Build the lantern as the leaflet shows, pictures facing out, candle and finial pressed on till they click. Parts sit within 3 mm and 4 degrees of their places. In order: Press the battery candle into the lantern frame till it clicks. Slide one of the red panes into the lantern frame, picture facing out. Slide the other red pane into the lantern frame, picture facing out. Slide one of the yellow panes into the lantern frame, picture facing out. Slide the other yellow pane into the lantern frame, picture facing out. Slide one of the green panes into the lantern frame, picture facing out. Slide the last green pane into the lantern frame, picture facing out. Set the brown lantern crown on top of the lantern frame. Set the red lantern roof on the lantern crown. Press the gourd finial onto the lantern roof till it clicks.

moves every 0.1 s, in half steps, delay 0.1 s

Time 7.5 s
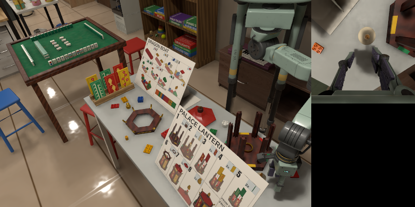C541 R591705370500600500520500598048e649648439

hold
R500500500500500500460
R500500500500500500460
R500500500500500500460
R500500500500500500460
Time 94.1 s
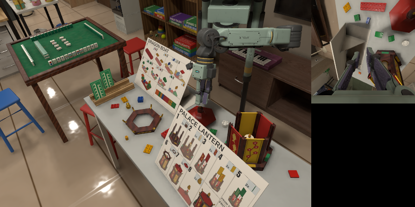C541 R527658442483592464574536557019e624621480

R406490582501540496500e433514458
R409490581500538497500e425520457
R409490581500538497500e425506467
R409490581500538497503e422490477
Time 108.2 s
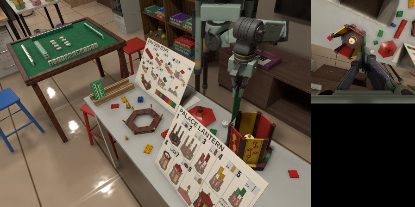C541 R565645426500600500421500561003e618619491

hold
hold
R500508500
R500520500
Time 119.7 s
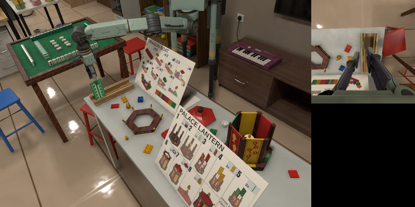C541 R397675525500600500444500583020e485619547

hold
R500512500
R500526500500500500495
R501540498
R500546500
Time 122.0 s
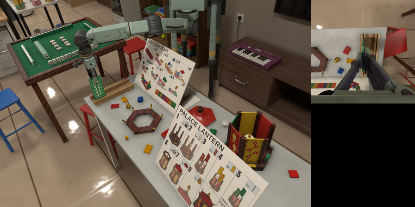C541 R398676524498600499444500583003e489620544

R564452428477492523500e613508433
R581460411474490528500e635516430
R588460409475492526500e636516446
R592462414478492521500e627506467
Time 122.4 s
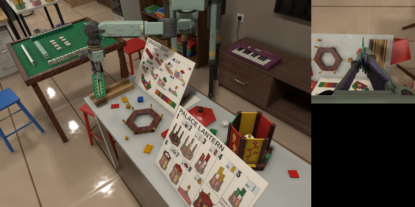C541 R413665508482596481439504579003e516623530

R595462420482490517500
R602462424484490511500e605508488
R606462433488490506500e595516492
R612462437493490499500e587504502
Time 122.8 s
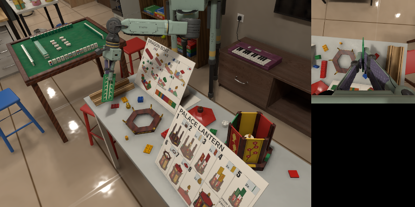C541 R434656491473590467433507574003e539624528

R615462443495490496500
R615462453498490493500
R619462458498488493500
R619462464499488494500
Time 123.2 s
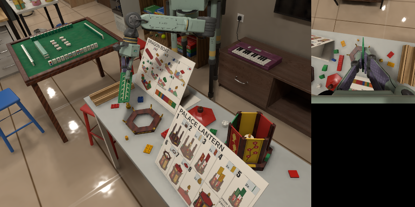C541 R459648480478590462428511569003e556621531

R622464470501490493500
R617464480501490493500
R616466484499490492500
R613468489498490493500
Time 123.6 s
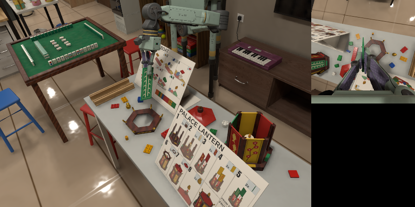C541 R485640474485590459423515562003e572618538

R606470494499490494500
R585476495499492494500e539498525
R558484497501494496500
R527494498
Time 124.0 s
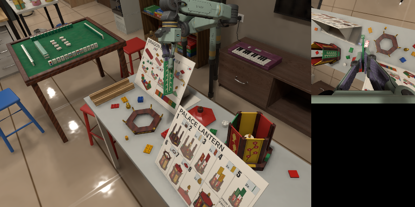C541 R506634472490590458420518558003e581617543

hold
hold
hold
hold
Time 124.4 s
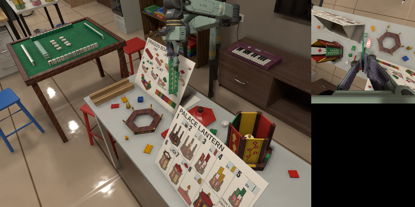C541 R508634472492590458420519557003e581617544

hold
B501502500
B502506500
B503510500
B504514500
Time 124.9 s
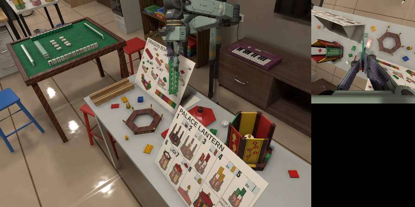C541 R509634471492590458420519557003e583617542

B506518500
B507522500
B508525501
B509528501
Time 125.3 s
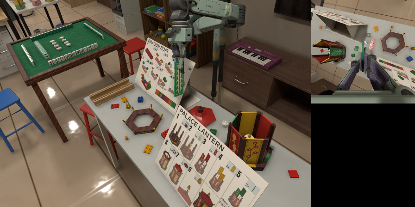C541 R516634466492590458420519557003e590617536

B510531500
B511535500
B512537500
B512538501
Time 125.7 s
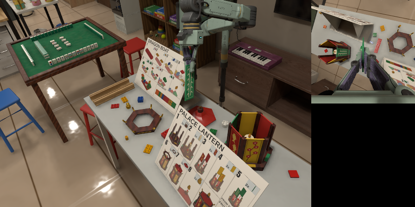C541 R528634457492590458420519557003e602617527

B513540501
B514542501
R501500498 B514543500
B514545500
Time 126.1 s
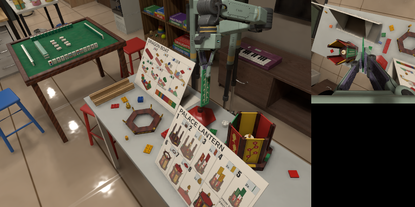C541 R543634445492590458420519557003e617617515

B514545500
B514545501
B514544501
B514544501
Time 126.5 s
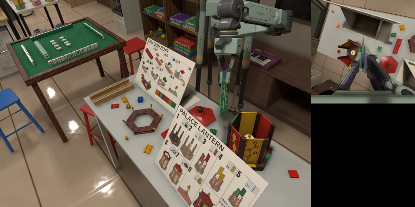C541 R559634432492590458420519556003e634617503

B514543500
B513540500
B513538500
B512537501
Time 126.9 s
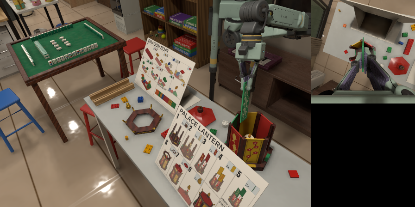C541 R574634420492590458420519556003e648617491

B511534501
B510532500
B509529500
B508526500
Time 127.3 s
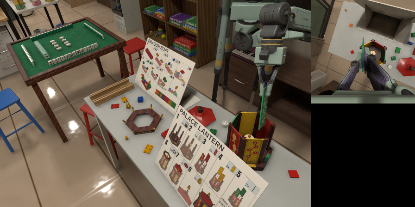C541 R586634411492590458420519556003e660617482

B507522501
B506518500
B505514500
B504510500
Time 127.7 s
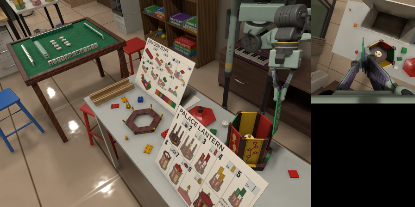C541 R594634405492590458419519556003e667617477

B502507500
hold
hold
hold
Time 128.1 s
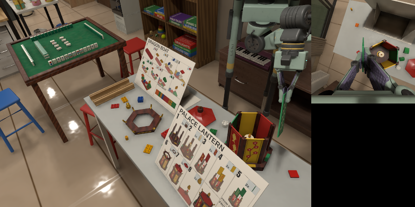C541 R596634403492590458419519556003e669617475

hold
hold
R496502502515500497500
R492506504533500493500
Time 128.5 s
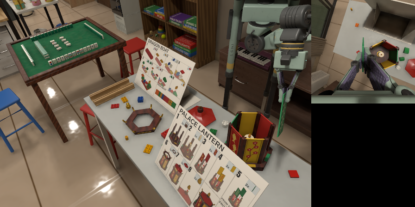C541 R596634403492591459419518556003e667617475

R488516506553502488500
R487522507558502487500
R489530507542502492500
R496534505516500495500
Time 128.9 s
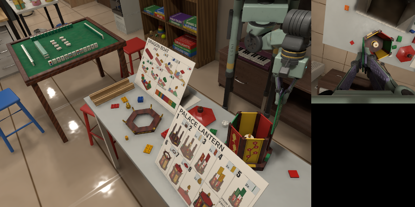C541 R593637405499600496421502561003e649616466

R500522503504500498500
hold
R500502500
hold
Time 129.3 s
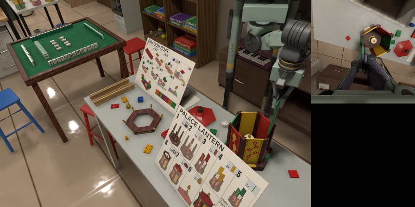C541 R593642405500600500421500562003e649618466

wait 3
R500502500
R502506497501500498500
R502510497
R501512498
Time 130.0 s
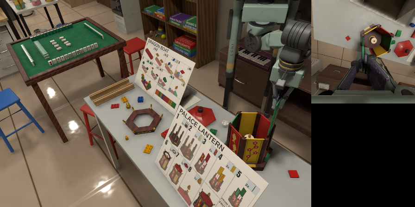C541 R594642405501600500421500562003e649618466

R501510498
R500510500
R500512500
R500508500
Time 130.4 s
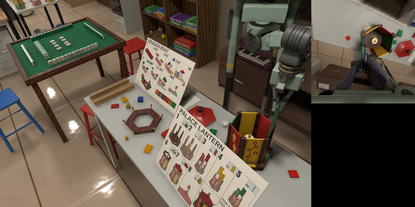C541 R594645405501600500421501562003e650619465

hold
hold
R500508500
R500520500
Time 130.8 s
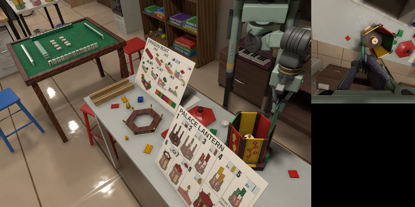C541 R594646405501600500421501562003e651620465

R500536500
R500548500
R500564500
R500574500
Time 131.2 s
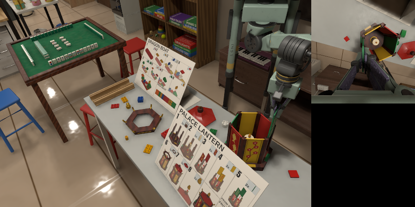C541 R594657405501600500421501562003e654625464

R500576500
R500576500e522522502
R502570501e519512505
R500560500
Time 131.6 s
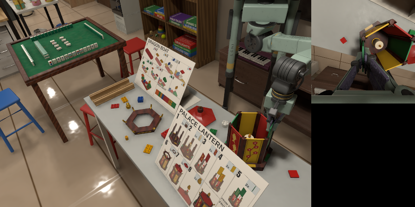C541 R594673405501600500421501562003e659630464

R500548500
R500534500
R502522501
R500514500
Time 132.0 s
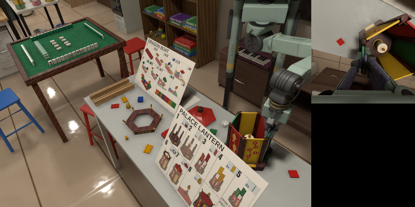C541 R594681405501600500421500562003e660634464

hold
hold
hold
hold
R500500500500500500510
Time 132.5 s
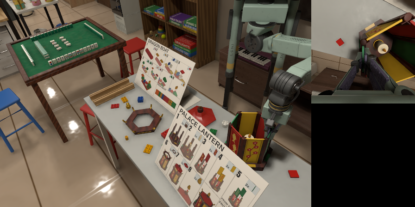C541 R594682405501600500421501562003e660634464

hold
hold
hold
hold
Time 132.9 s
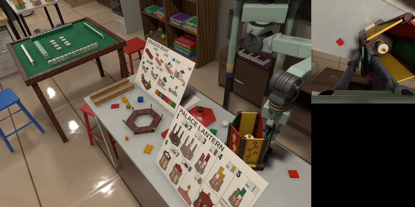C541 R594682405501600500421501562016e660634464

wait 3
R500480500
R499456502
R495432504499500502500
R487422507498502503503
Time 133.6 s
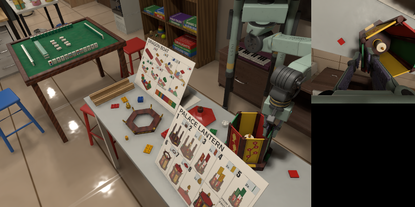C541 R593673405500600500421500561016e659630465

R463440525491506505500
R437466542483512509505
R412488558476516512500
R394496567473518515504
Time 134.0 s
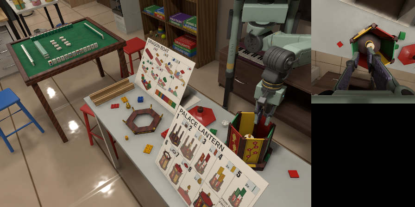C541 R581665413494599488426503567021e660625467

R388498573475518516500
R390498574479518514504
R387500574481520511500
R388500573484520511504e446496481
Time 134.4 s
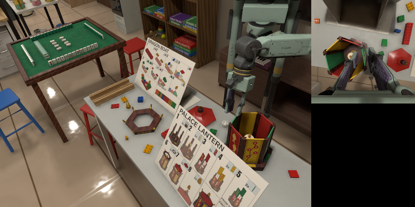C541 R557664429482595473435509576028e655623465

R388500575488518509500e438498479
R388500575492518507503
R390500574498520506500e414516474
R390500574499520507504e407528473
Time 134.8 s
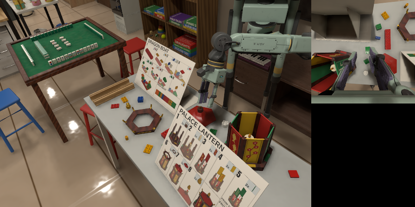C541 R532664445473592470446511584034e638624460

R392504573501520506500e407518483
R392508573502520504504
R395516573502520504500
R396524571504520505504
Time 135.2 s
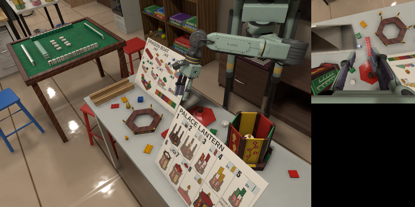C541 R509666461467591476459509591041e617626458

R399534568504520505500
R403542566504520505504
R404550565505520504500
R409554561506520505503
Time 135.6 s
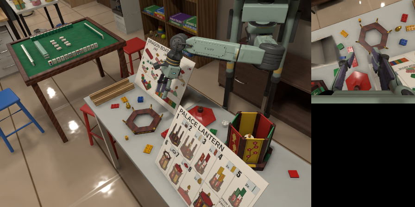C541 R488675476462591484472505596048e597631461

R412558561505520506500
R412562561505518506503
R419564556504516505500
R430562544504516505500
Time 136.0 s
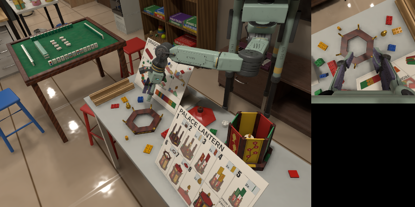C541 R469688489457590493485501599054e581639465

R456556527
R481550511500504503500
R496528502
hold
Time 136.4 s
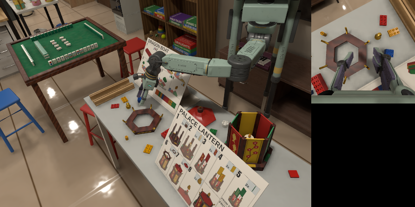C541 R463698493456590496490500600054e576645467

hold
hold
hold
R500512497
R501526496
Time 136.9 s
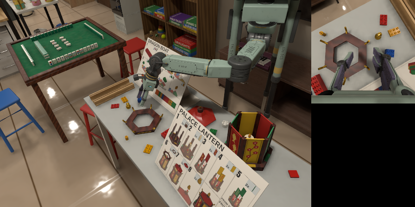C541 R463698493455589496490500600054e576646467

R501540496
R500548497500500500491
R498552499
R499550502
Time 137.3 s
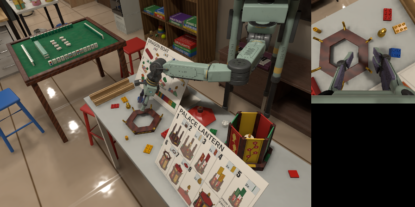C541 R463708492456590496490500600049e576651467

R500542500
R500532500
R500518500
hold
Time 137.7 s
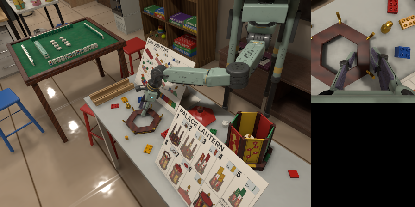C541 R463715492456589496490500600045e576654467

hold
R501498498500500500460
R500500500500500500460
R500500500500500500460
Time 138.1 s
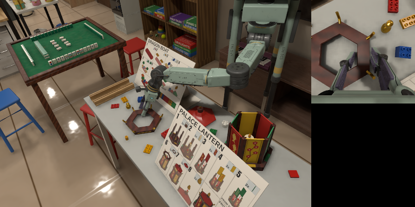C541 R463715492455589496490500600038e576654467

R500500500500500500462
hold
hold
hold
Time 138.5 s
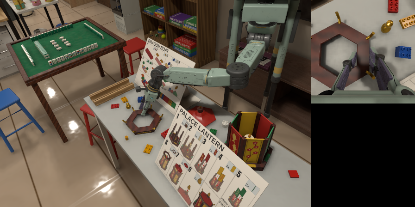C541 R463715492455589496490500600033e576654467

hold
R500480500
R502458501
R508428499500498500500
R518406496501496498500
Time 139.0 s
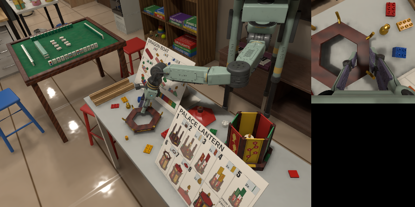C541 R464707492455589496489500599033e577650466

R542400492500490497500e529450489
R564398489500484497500
R578402487500482497500
R582404485500480497500
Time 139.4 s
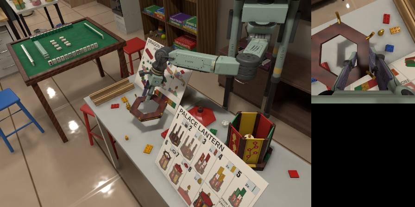C541 R476685490457590491479500598033e586638463

R585408485499480494500
R586410481499480494500
R591416474500480497500
R599426468500478497500
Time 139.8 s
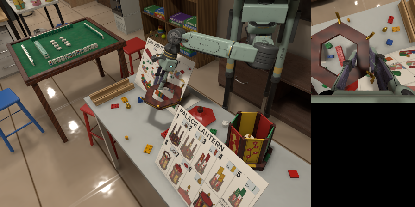C541 R494666486460591485465500594033e601626461

R603442459499478494500
R606458451499478494500e589480496
R608474442499478494500e595494495
R612486435499478494500e601500497
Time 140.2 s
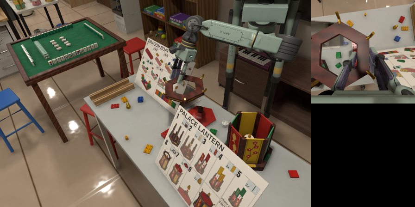C541 R517656476466591478450502587033e622621460

R607496434498478496500e600506502
R605502430498478496500
R599506422500480497500
R593510416498480499500
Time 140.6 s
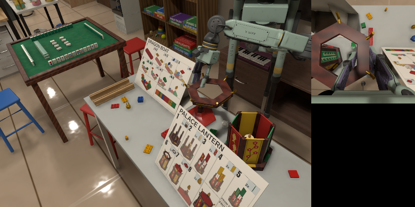C541 R540656460471592473437503578033e643624461

R586512415499480502500
R579514412498480503500
R573514410496482505500
R568518409498482506500
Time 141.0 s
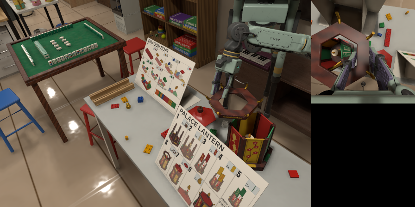C541 R557659441473591468427502568033e660630465

R560522420498484506500e546538513
R546526437498488503500
R528534461499492502500
R512536484
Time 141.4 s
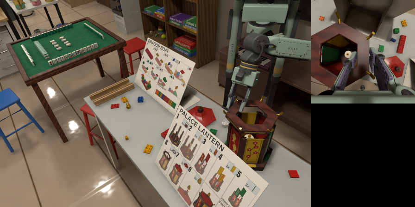C541 R567665428472590465421499561033e668638467

R502524497
hold
hold
hold
hold
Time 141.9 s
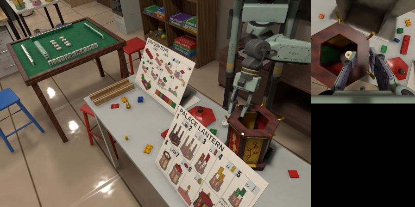C541 R568668427473590465421500561033e669639467

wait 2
R500502500498500499500
R498506499
R498510499
R500512500
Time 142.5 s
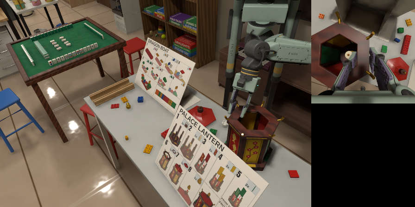C541 R567669427473590465421500561033e669640467

R500512500
R500510500
R500510500
R500510500
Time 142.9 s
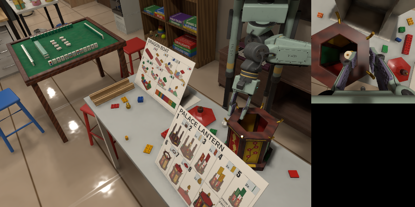C541 R567672427473590465421500561033e669641467

R500510500
R500508500
hold
hold
